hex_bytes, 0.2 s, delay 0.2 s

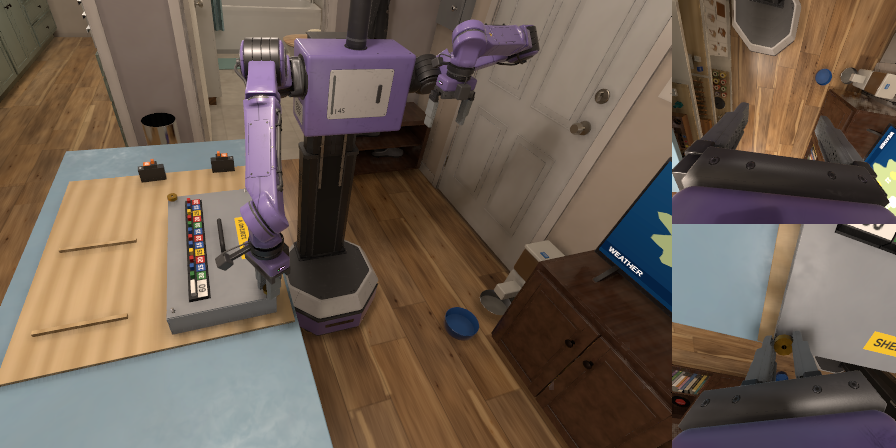R -92 651 512, 0 100 0, -69 0 72, 26. L 350 427 967, 0 100 0, 95 0 31, 94. Base. Camera 1562, 6 66 75, 100 -9 0

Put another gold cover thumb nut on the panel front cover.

7FE7F68018057FEDB3FFB800800800800800800000800800800
